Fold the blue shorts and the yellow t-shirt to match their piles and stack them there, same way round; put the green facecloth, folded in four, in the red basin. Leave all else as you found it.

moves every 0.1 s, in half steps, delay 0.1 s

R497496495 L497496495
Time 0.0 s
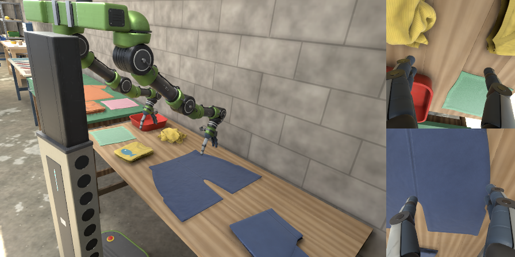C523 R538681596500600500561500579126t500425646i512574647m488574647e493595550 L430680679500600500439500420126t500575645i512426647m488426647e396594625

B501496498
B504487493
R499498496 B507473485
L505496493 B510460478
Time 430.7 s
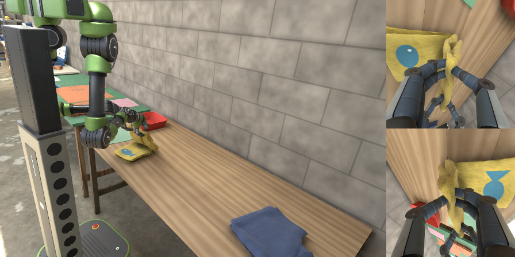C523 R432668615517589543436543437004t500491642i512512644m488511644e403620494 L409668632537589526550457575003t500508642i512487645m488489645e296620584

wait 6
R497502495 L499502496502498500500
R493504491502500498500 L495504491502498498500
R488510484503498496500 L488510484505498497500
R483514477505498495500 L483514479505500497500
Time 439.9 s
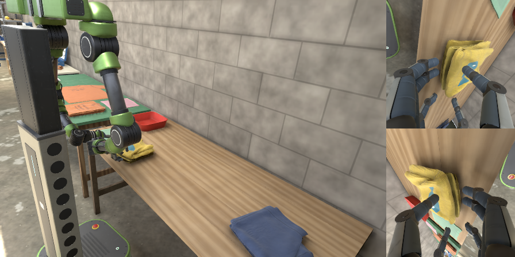C523 R407690582528578557445561443044t500469646i512531647m488530647e436614490 L383690600548577541542439567044t500531645i512470647m488470647e293615617

R496484487 L489482494493502507500
R497488493495500503500
R499494496498500502500 L496494497497500504500
hold
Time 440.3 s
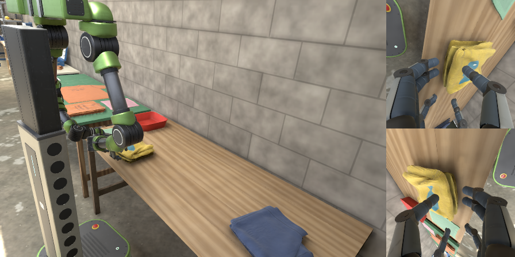C523 R406688580524581553443556440044t500469646i512530647m488530647e438612488 L381687599545581536545444569044t500531645i512470647m488470647e291614619

hold
hold
hold
R504500499498500500500 L497500504
R509500497496500501500 L496500510497500504500
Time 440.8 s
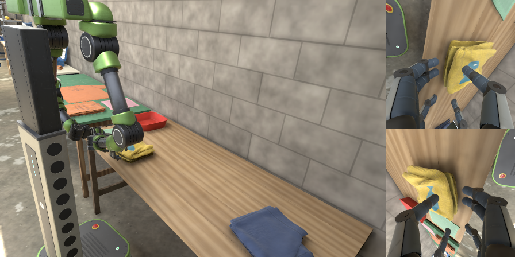C523 R406688580524582552443556439044t500469646i512530647m488530647e439612488 L381687599544582536545445570044t500531645i512470647m488470647e291614619

R516500499492500501500 L496500516497500506500
R525498498490500502500 L495500521496500510500
R531498497487500504500 L494500527496500514500
R539498498485502504500 L495500534494500515500
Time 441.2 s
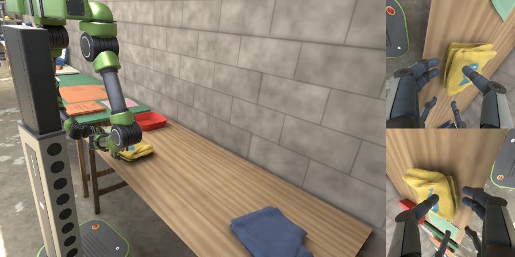C523 R408688579524584550443553438044t500469646i512530647m488530647e437611484 L380687601542584535547447571044t500531645i512470647m488470647e288613618

R547500497481502503500 L494500542491500517500
R553500500479500505500 L495500546491500519500
R558500503477500505500 L496500554491500521500
R562500506475500506500 L499502557490500523500
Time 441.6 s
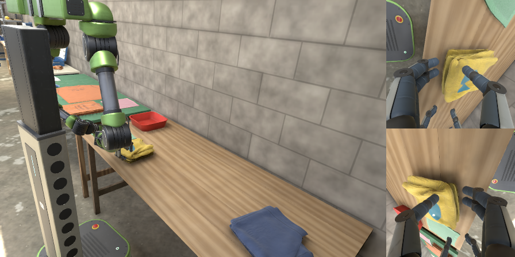C523 R414688579522588543441547434044t500469646i512530647m488530647e428610475 L379688606536588532550453572044t500531645i512470647m488470647e280611611

R563500512475500506500 L503502561488500522500
R564502518477500506500 L507502562489502521500
R561502526479498505500 L511504562489502519500
R560504532481498505500 L515504561489502517500
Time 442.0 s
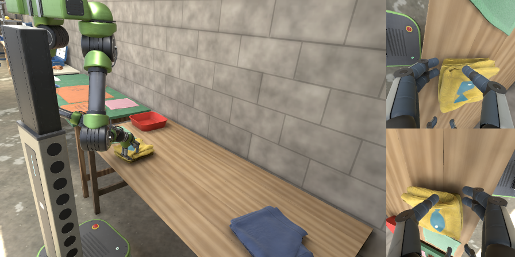C523 R424688580519594529440534428044t500469646i512530647m488530647e409611471 L379688615523594526556465575044t500531645i512470647m488470647e276612594

R559504539481496505500 L521506562489504517500
R558508545481496505500 L524508565487504516500
R559510550479494505500 L532512570488506514500
R560514554479492505500 L535514572488508514500
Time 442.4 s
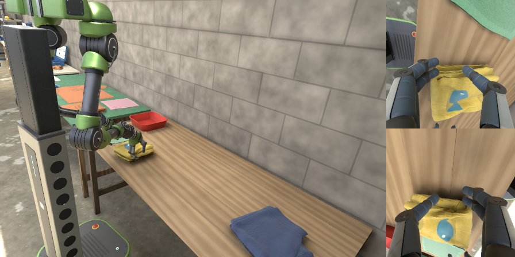C523 R433689585515597519440524424044t500469646i512530647m488530647e398615480 L381690624515597520560476576044t500531645i512470647m488470647e282614581

R562518554481492507500 L537518573488508514500
R560520554483492507500 L540518571488510512500
R557520549485492506500 L540520565490508511500
R550520544487492506500 L539518559491508509500
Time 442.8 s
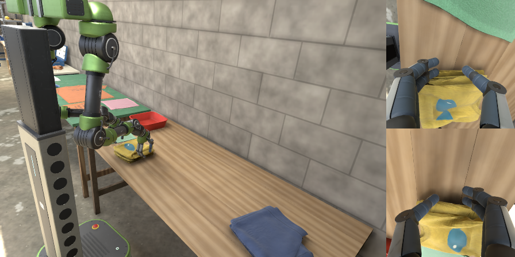C523 R442692593512599509442514420044t500469646i512530647m488530647e397620495 L387692635508599512564486575044t500531645i512470647m488470647e296619578

R541520539489494504500 L535518546493506507500
R529518533491496505500 L531518535493504507500
R520518527493498503500 L527518524
R510518526 L526518516
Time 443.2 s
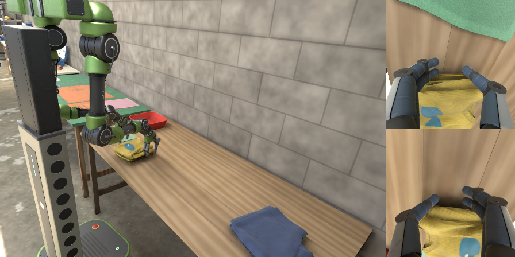C523 R449696600508600503445507417044t500469646i512530647m488530647e400622506 L392695643504600507568492573044t500531645i512470647m488470647e307622581

R503514523 L523514510498500502500
R495508521498500500500 L520508503
R489504519 L517504497
R485502518 L513502494
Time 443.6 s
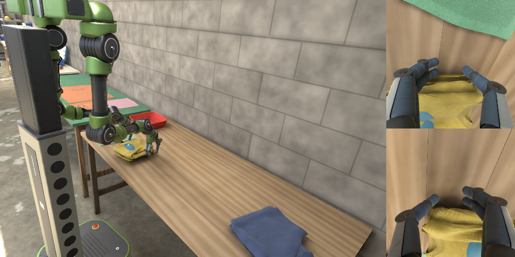C523 R450698604508600501445505417044t500469646i512530647m488530647e402623511 L396698645502600505568494573044t500531645i512470647m488470647e312623584

R483500518 L514500490
R481500515 L514498490
R479498515 L514498488
R480498513 L512498488
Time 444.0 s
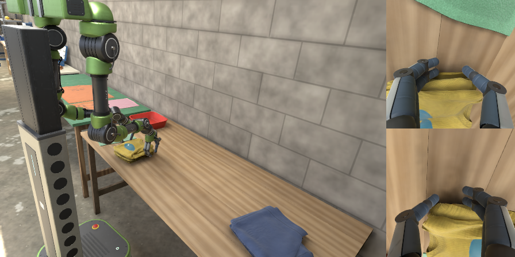C523 R448698606508600500445505417044t500469646i512530647m488530647e403623513 L399698644502600505568495573044t500531645i512470647m488470647e313623586

R480498511 L512498488
R480500511 L510498487
R482500509 L510500489
R485500508 L508500489
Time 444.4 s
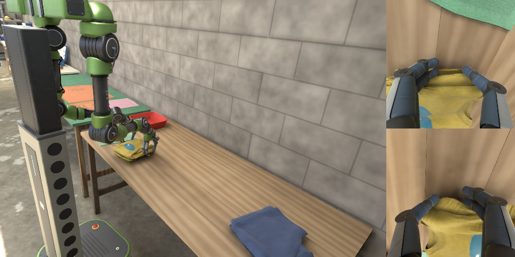C523 R445698609508600500445504417044t500469646i512530647m488530647e404623514 L401698643502600505568495573044t500531645i512470647m488470647e314623586

R487498506 L505500491
R489498504 L503498492
R491498503
L503498494m500499500
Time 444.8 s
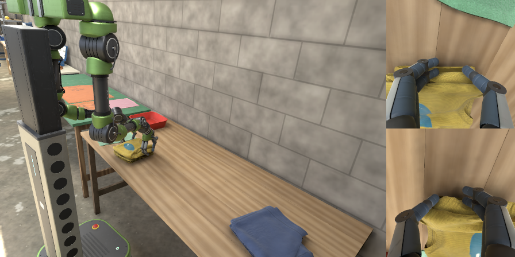C523 R443698609508600500445504417044t500469646i512530647m488530647e404623514 L401698642502600505568495573044t500531645i512470647m488471647e314623587

hold
hold
Rm500499499
hold
Rm500498499
hold
Lm500499500
Rm500498500
hold
Rm500497500
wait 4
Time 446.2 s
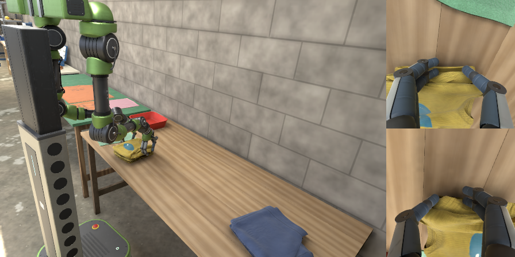C523 R443698609508600500446504416044t500469646i512530647m488530647e404623514 L401698642502600506569495573044t500531645i512470647m488470647e314623587

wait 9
Rm500499500
hold
Lm500500501
hold
hold
hold
hold
Lm500499500
hold
hold
hold
Lm500500499
hold
hold
hold
hold
hold
hold
hold
hold
Lm500501500
hold
Lm500501501
hold
hold
Lm500501500
hold
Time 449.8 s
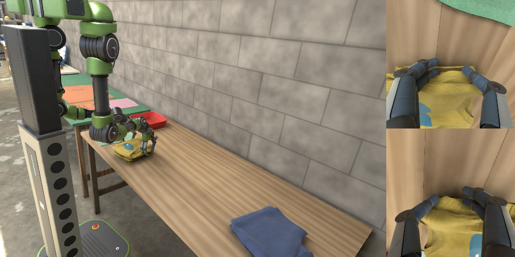C523 R443698610508600500446504416044t500469646i512530647m488530647e404623514 L401698642502600505569495573044t500531645i512470647m488470647e314623587

hold
hold
hold
hold
hold
hold
Lm500501499
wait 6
Rm500499501
Lm500502500
Rm500499500
hold
hold
R500498500 L502498498
R502498498 L500498500
R507498495 L497498504
R511498492502502500500 L493498507m500502500
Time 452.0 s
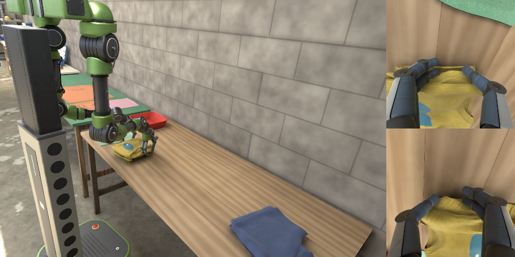C523 R443698609508600500445504416044t500469646i512530647m488530647e404623514 L401698642502600505568495573044t500531645i512470647m488470647e314623587

R514498488502502500500 L486498510
R516496486502502500500 L484496510m500499500
R515494484502502502500m500500499 L482496509500498500500
R513492484502502502500 L485492508
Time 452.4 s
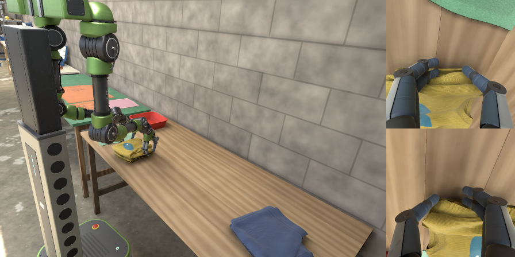C523 R445698608507600501445505417044t500469646i512530647m488529647e404623514 L400698643502600505568495573043t500531645i512470647m488471646e314623586

R508486485502502502500m500501500 L483486503498498500500
R502478486502504502500 L484478500498496498500
R496464485504506503500 L483466495
R490452484504508503500 L481456491498494498500
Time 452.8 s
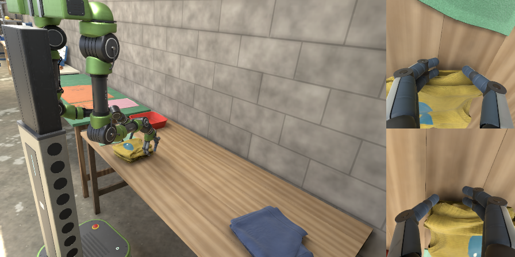C523 R446697606506600502444505418044t500469646i512530647m488530646e403623512 L398696644502600504567495574044t500531645i512470647m488470646e312623585

R487444480504510503500 L479448489498494498500
R481444479504510503500t500501500i500499500m500499500 L478446486498492498500t500499500i500501500m500501500
R477450480504510503500 L478452484
R473458482502510502500 L479458481500494500500m500500501
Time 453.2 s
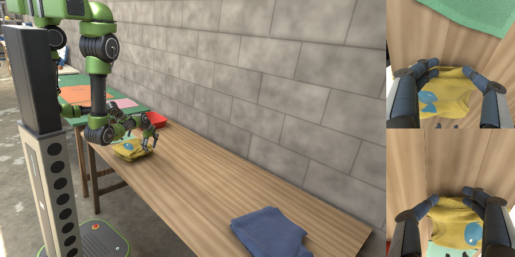C523 R444688603505600504439506421044t500469646i512530647m488530647e401623508 L395688642504600504564495576043t500531645i512470647m488470646e309622583

R466462483502510502500t500504499i500496499m500497500 L479464477500496500500t500496499i500503499m500503499
R458466483502510502500t500502500i500497500 L478466472500496500500t500498500i500502500m500502500
R448472486502510502500t500505499i500496499m500496499 L480470471500496500500t500495499i500504499m500505499
R441474489502510502500t500501500i500498500m500498500 L481472467500496500500t500499500i500502500m500502500
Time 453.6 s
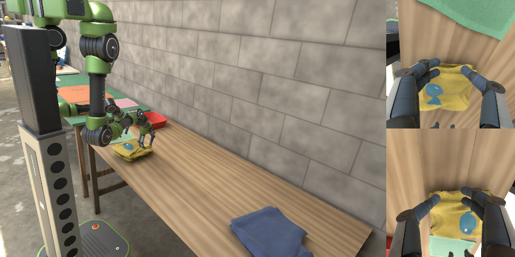C523 R439682601504600505435506424038t500472645i512527647m488527647e400622503 L392683639504600504562494578038t500528645i512472646m488472646e304621581

R441480491500508502500t500504499i500497499m500497499 L483478469500496500500t500495499i500503499m500503499
R447484492500508502500t500499500i500501500m500501500 L484482471t500500501i500501501m500501501
R457488493t500503500i500498500m500498500 L488488476t500497500i500502500m500503500
R466492495t500499501i500501501m500501501 L491490482t500501501i500500501m500500501
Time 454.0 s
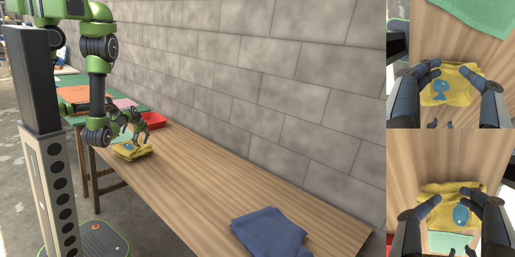C523 R431679600503600505432506427034t500474645i512526646m488526646e402621500 L389680634504600504561495579033t500525645i512475646m488475646e300620579

R478496497500504500500t500503500i500497500m500498500
R488498498t500499500i500500501m500500501 Lm500499500
Ri500499500 L499498496t500501500
Ri500501500
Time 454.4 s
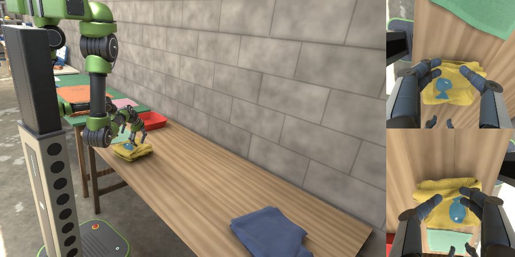C523 R427679599503600505430505429032t500475645i512525647m488525647e403621498 L388679633504600504561495579033t500525646i512474647m488475647e298620579

hold
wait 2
Rm500500499 B498506497
B494517493
B489531487
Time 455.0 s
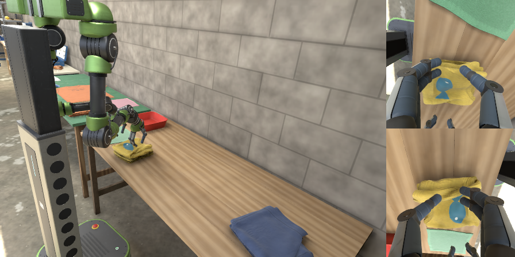C523 R427679599503600505430505429034t500474645i512525647m488525647e402621499 L388679633504600504561495579034t500526645i512474647m488475647e297620579

B486542483
B483552479
B481559477
B479562475
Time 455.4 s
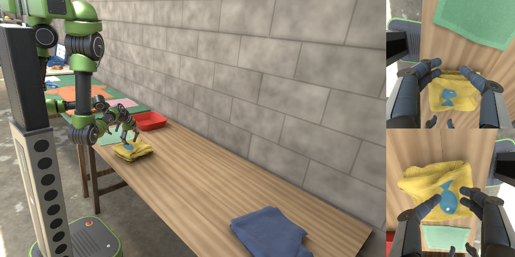C523 R411678603503600504426505433034t500474645i512525647m488525646e385621503 L374679638504600504565495576034t500526645i512474647m488475647e283619588

B480562474
B481560475
B483555477
B485546481
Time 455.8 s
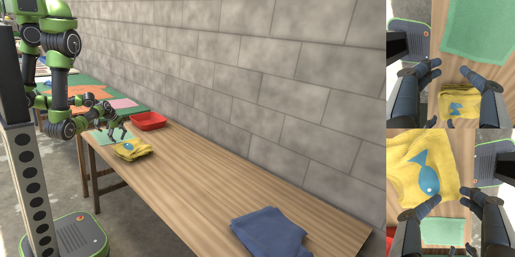C523 R391678609504600504421506438034t500474645i512525647m488525646e357621511 L356679647504600503571495571034t500526645i512474647m488475647e262620604

L502500498 B488536485
B491524490
B496512495
B499508498
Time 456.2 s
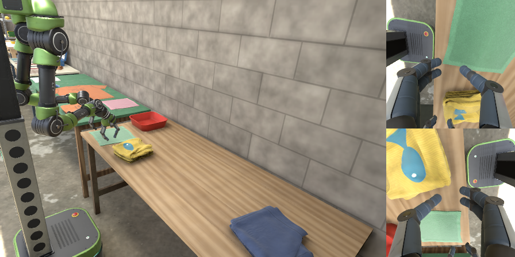C523 R379678613504600504419506441034t500474645i512525647m488525646e340621517 L347679653505600503573495568034t500526645i512474647m488475647e250620615

B499515498
B498529495
B497542493
B496552492
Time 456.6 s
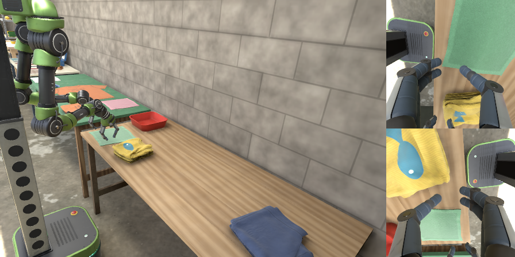C523 R377679616503600505418505442034t500474645i512525647m488525646e335621522 L345679656504600504574495567034t500526645i512474647m488475647e246620620

B495558491
B495561491
B496559491
B496553491
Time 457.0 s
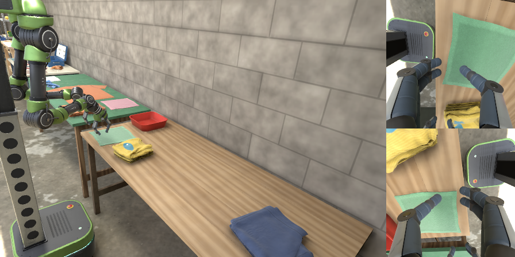C523 R359678634504600504417506444034t500474645i512525647m488525646e318621538 L328679675505600503576495565034t500526645i512474647m488475647e231620637

B497545492
B498534494
B499522497
hold
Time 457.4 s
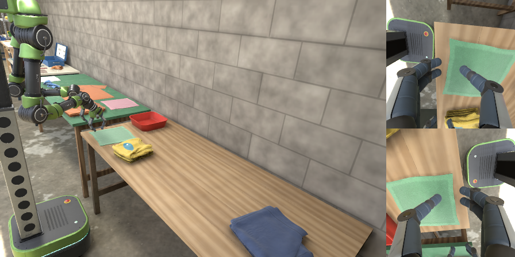C523 R349678645504600504416505446034t500474645i512525647m488525646e304621551 L318679687505600502577495564034t500526645i512474647m488475647e219620653

hold
hold
hold
hold
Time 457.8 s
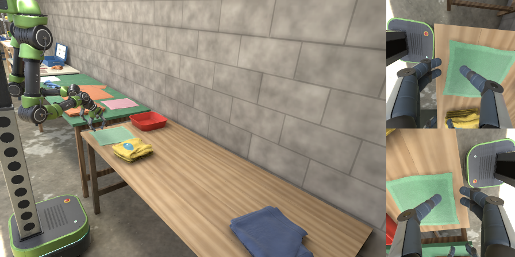C523 R349679645504600504416505446034t500474645i512525647m488525646e302621553 L319679686504600503577495563034t500526645i512474647m488475647e218620655

hold
hold
hold
hold
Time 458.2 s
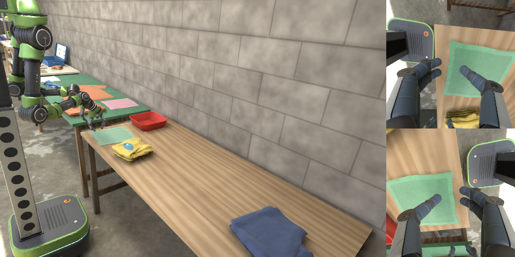C523 R348679646504600504416505446034t500474645i512525647m488525646e302621553 L318679687505600503577495564034t500526645i512474647m488475647e218620655

hold
L500500498
R498508500e500510500 L498508500e500510500
R498524500e500526500 L498524500e500526500
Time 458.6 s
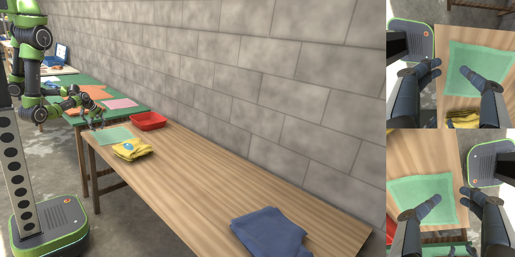C523 R349679646504600504416505446034t500474645i512525647m488525646e302621553 L318679687505600503577495564034t500526645i512474647m488475647e218620655

R498544500e500542500 L498544500e500542500
R500560500e500552500 L498560500e500552500
R500568498e500556500 L500568498e500556500
R500566498e500558500 L500566498e500558500
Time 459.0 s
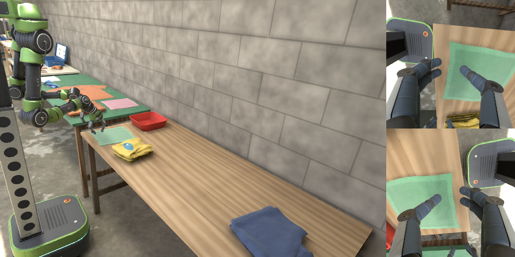C523 R348685646504600504416505446034t500474645i512525647m488525646e302626553 L318686687505600503577495564034t500526645i512474647m488475647e218624655

R498562498e500558500 L500562498e500558500
R498556500e500558500 L498556500e500558500
R498556500e500558500 L498556500e500558500
R498556500e500558500 L498556500e500558500
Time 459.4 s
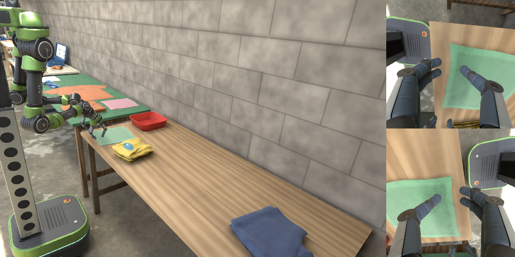C523 R348695646504600504416505446034t500474645i512525647m488525646e302635553 L318695687505600503577495564034t500526645i512474647m488475647e218633655

R498552500e500558500 L498552500e500558500
R500540500e500556500 L500540500e500554500
hold
hold
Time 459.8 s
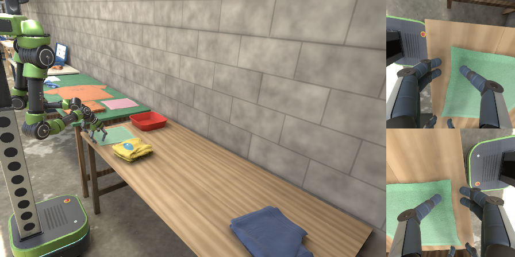C523 R348703646504600504416505446034t500474645i512525647m488525646e302644553 L318703687505600503577495564034t500526645i512474647m488475647e218642655

hold
R498502498
hold
L498500498
hold
R498502500 L498502500
R497506506500498500500 L500506502500502500500
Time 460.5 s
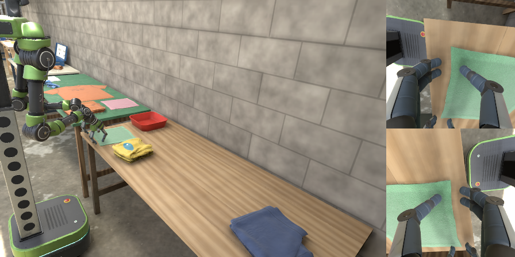C523 R348703646504600504416505446034t500474645i512525647m488525646e302646553 L318704687505600503577495564034t500526645i512474647m488475647e218645655

R496510510500496498500 L499512506
R494514513 L501514508502504500500
R494514511500496498500 L501514508502504498500
R495512509 L499510506
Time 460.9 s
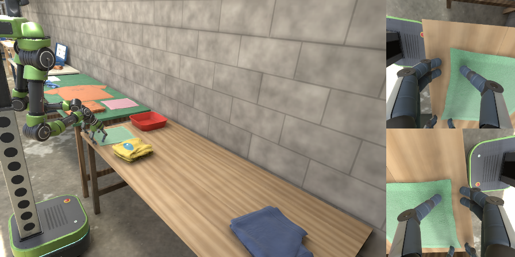C523 R348705647504600504417506445034t500474645i512525647m488525646e303646554 L318705688505600503578495563034t500526645i512474647m488475647e218645655

hold
hold
hold
hold
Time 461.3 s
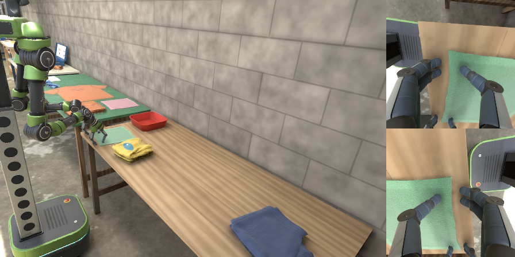C523 R348706648505600504417506444034t500474645i512525647m488525646e303646554 L318706688505600503578494562034t500526645i512474647m488475647e218645654

L500500500
R500502500 L500502500
R500506500 L500506500
R500508500 L500508500
R500510498 L500508498
R500510498 L500508498
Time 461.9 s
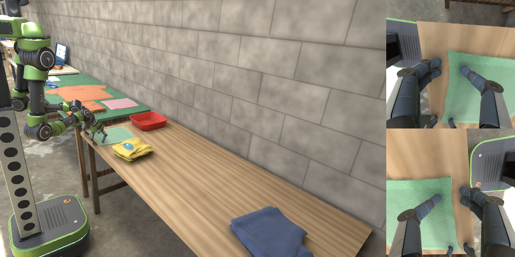C523 R348707648505600504417506444034t500474645i512525647m488525646e303647554 L318707689505600504578494562034t500526645i512474647m488475647e218645654

R500510498 L498510498i500501500
R500510498 L500508500
Rm500500501 L500506500
R500508498 L500506500
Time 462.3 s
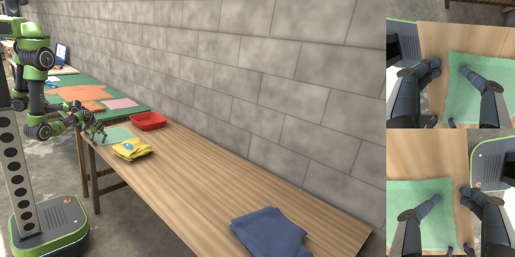C523 R348708648505600504417506444034t500474645i512525646m488525646e303646555 L318707688505600504578493562034t500526645i512475646m488476646e218645654

Rm500501501 Lt500499500
R502506500t500506499i500496500m500497500 L502506500t500494499i500503500m500503500
R504506501t500513496i500491498m500491498 L502506502t500488496i500508498m500508498
Rt500521492i500484495m500484495 L504506503t500481493i500515496m500515496
R506506503t500519492i500484495m500484495 Lt500482493i500515496m500515496
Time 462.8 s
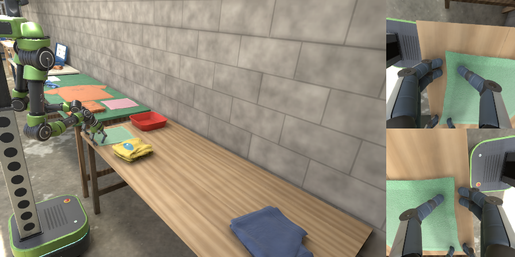C523 R348708648505600504417506444021t500482643i512520645m488520645e303647555 L318708689505600504578494562022t500519643i512479645m488480645e219645654

Rt500511497i500490498m500490498 L504502503t500488496i500511497m500511497
R504502503t500504500 L502502502t500494499i500507499m500507499
R504504501t500500502i500499501m500497501 L502502502t500499502i500503501m500503501
R504506501t500499502i500500501m500498500 L504504503t500502503i500501501m500501501
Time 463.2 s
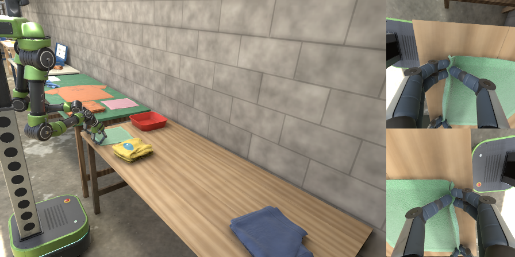C523 R349708649505600504417506444000t500494640i512509643m488511643e303647555 L319708689505600504578494562000t500506639i512489643m488490643e219645654

R504506501t500497503i500502502m500500501 Lt500503503m500500501
R506506501t500497503 L504506503i500500501
R506506503t500496503 L504506503t500504502i500499501m500499501
Rt500499501i500499500m500498500 L506506503t500507503i500496502m500496502
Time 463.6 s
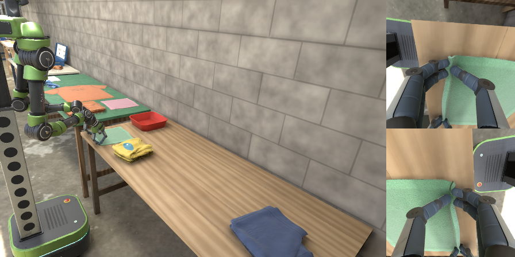C523 R349708649505600504417506444001t500492642i512510644m488511644e303647556 L319708689506600504578493562002t500508642i512489645m488489645e220645654

R506508503t500501500i500497500m500497500 L505506505t500503502i500499501m500499501
Rt500504499i500495499m500494499 Lt500498500i500503500m500503500
R506508503t500509496i500491497m500491497 L505508505t500490496i500508497m500509497
R506506503t500513493i500488495m500487495 L505506505t500483492i500514494m500515494
